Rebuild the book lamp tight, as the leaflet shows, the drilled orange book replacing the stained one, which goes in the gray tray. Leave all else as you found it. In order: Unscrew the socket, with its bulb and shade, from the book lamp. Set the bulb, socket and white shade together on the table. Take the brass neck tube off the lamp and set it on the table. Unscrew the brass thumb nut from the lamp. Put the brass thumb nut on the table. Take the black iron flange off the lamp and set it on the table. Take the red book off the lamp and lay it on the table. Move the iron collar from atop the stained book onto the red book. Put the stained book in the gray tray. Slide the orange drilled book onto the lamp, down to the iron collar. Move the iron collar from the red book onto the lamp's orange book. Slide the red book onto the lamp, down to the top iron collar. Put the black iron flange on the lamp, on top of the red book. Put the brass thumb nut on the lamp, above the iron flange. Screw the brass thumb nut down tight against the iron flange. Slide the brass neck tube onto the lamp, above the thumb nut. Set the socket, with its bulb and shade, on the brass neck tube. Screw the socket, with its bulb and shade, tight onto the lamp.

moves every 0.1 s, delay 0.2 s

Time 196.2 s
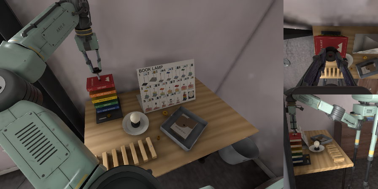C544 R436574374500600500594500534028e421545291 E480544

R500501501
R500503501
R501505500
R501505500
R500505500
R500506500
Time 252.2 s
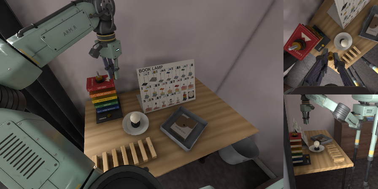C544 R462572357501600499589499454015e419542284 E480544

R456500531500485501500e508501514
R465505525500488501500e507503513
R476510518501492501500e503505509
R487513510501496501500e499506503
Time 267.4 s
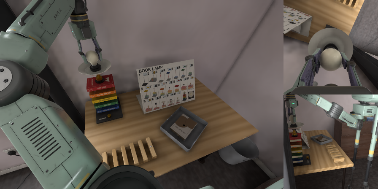C544 R436563374500600500416500446055e425542294 E480544

hold
hold
R499500500500499500513
R499500500500494500500
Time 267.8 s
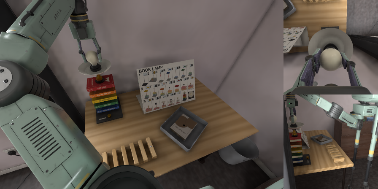C544 R436563374500600500403500475055e425542294 E480544

R500500500500475500500e501496497
R501500500500455500500
R500500500500444500500e502492496
R500500500500442500500
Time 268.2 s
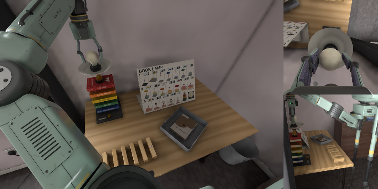C544 R436563374500600500411500453068e426542294 E480544

R500500500500443500500e502492496
R500500500500443500500
R500500500500443500500e503491495
R500500500500443500500
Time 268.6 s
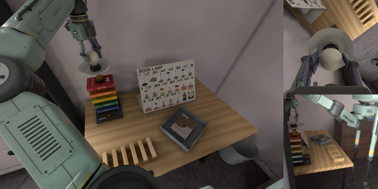C544 R436563374500600500475500403068e426539293 E480544

R500499500500443500500e504490495
R500500500500442500500
R500500500500442500500
R500500500500442500500
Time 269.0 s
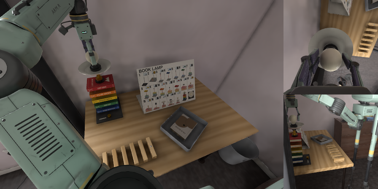C544 R436563374500600500562500422068e428534291 E480544

R500500500500443500500
R500500500500441500500e499502500
R500500500500441500500
R500500501500442500500
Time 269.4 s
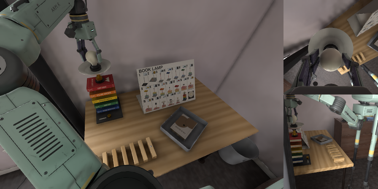C544 R436563374500600500599500483068e429533290 E480544

R500500500500443500500e500501500
R501500500500443500500
R500500500500443500500
R500499500500442500500e499500500
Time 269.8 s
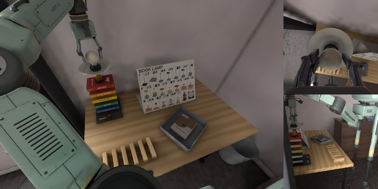C544 R436562374500600500579500561068e428533291 E480544

R500499500500442500500
R500501500500443500500e499501500
R499501500500441500500
R500500500500442500495
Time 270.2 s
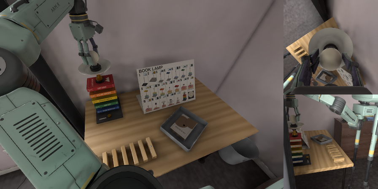C544 R436563374500600500498500600068e428533290 E480544

R500499500500442500500
R500500500500446500482
R499500500500467500500
R500500500500493500500
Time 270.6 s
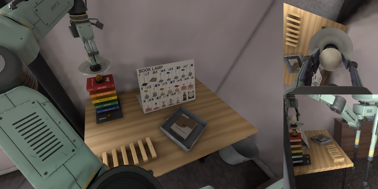C544 R436562375500600500432500573062e429532290 E480544

R500500500500523500500
R500500500500545500500e497506503
R500500500500556500500
R500500500500558500500e497508504
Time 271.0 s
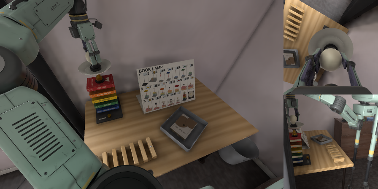C544 R436563374500600500434500575055e429532290 E480544

R500500501500558500500
R500500500500558500500e497508504
R500500500500558500500
R500500500500558500500e497507503
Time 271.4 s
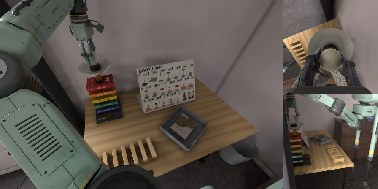C544 R436563374500600500511500599055e428535291 E480544

R500500500500558500500
R500500500500558500500
R500500500500557500500e499507503
R500500500500558500500
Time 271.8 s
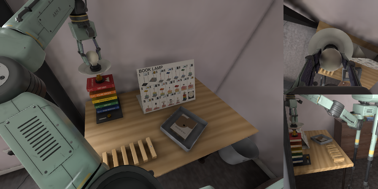C544 R436563375500600500581500559055e426539293 E480544

R500500500500558500500e499504502
R500500500500557500500e499502501
R500500499500559500500e499501500
R500500500500558500500e500500500
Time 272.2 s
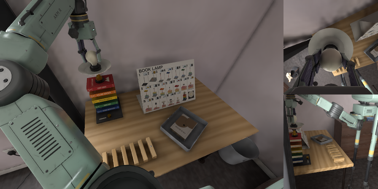C544 R436563374500600500596500471055e425542294 E480544

R500500500500558500500e500499500
R500500500500558500500e500500500
R500500500500557500500e500500500
R499500500500559500500e500500500
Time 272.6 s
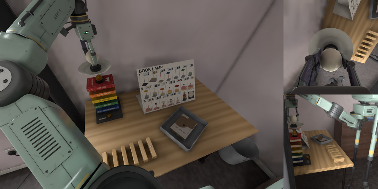C544 R436563374500600500543500410055e425542294 E480544

R499500500500559500500e500500500
R499500500500558500500e500500500
R499500500500557500500e500500500
R499500500500557500500e500500500
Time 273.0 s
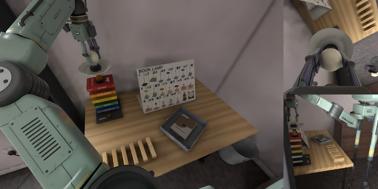C544 R436563374500600500471500404055e425542294 E480544

R499500500500558500500e501500500
R500500500500555500500e501500500
R500500500500535500500
R500500500500513500500
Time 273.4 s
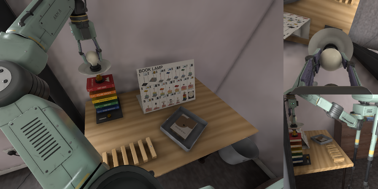C544 R436563374500600500410500456055e425542294 E480544

hold
hold
R499500500500499500513
R499500500500494500500
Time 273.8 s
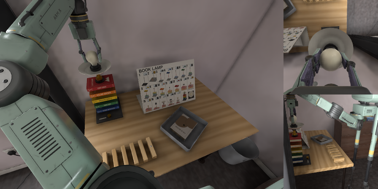C544 R436563374500600500403500475055e425542294 E480544

R500500500500475500500
R501500500500455500500e501493497
R501500500500445500500
R500499500500442500500e502491496
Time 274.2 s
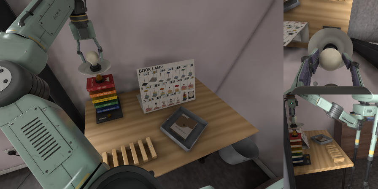C544 R436563374500600500412500453068e425542294 E480544

R500500500500443500500
R499500500500443500500e503491496
R500500500500442500500
R500499500500442500500e503491496
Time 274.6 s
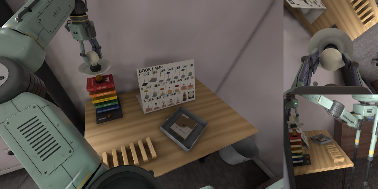C544 R436563374500600500475500403068e426539293 E480544

R500500500500443500500
R500500500500442500500e504490495
R500500500500443500500
R500499500500443500500
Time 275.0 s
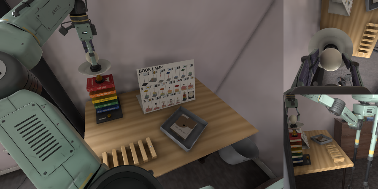C544 R436563374500600500554500416068e427536291 E480544

R501500500500443499500
R500500500500442500500e500500499
R500500500500443500500e498504501
R500500501500443500500
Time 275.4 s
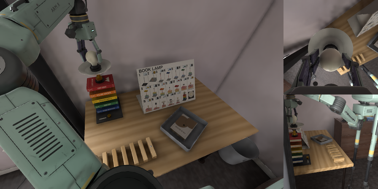C544 R436563374500600500599500484068e429533290 E480544

R500500501500442500500e499503501
R500500500500441500500
R500500500500442500500
R500500500500442500500e499501500
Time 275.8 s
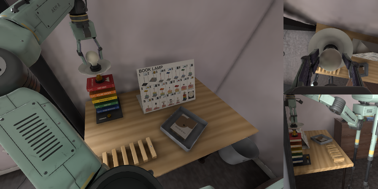C544 R436563375500600500579500561068e428534291 E480544

R500500500500442500500
R500501500500442500500
R500500500500443500500e500500500
R500500500500443500495
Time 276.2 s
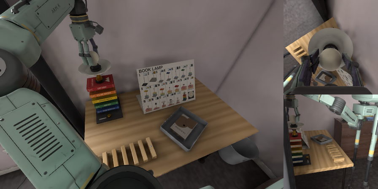C544 R436563375500600500508500600068e428534291 E480544

R500500500500441500500
R499500500500446500481e505491495
R500499500500468500500
R500499499500492500500
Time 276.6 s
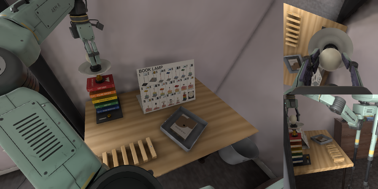C544 R436563375500600500432500574062e428533290 E480544

R500500500500523500500
R500500500500545500500
R500500500500556500500e496509504
R500500500500558500500
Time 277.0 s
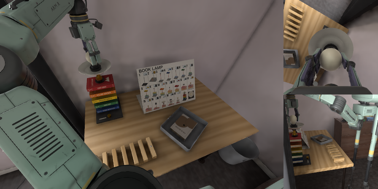C544 R436563374500600500434500575055e429532290 E480544

R500500500500558500500e496508503
R500500500500559500500
R500500500500558500500e497508503
R500500500500557499500
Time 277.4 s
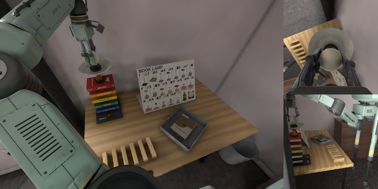C544 R436563374500600500511500599055e427536291 E480544

R500500500500557499500e498507503
R500500500500558500500
R500500500500557500500
R500500500500558500500e498507503
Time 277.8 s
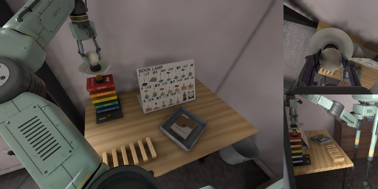C544 R436563374500600500586500551055e426540293 E480544

R500500500500557500500
R500500500500557500500e500501501
R500500500500558500500e500500500
R500500500500558500500e500499499
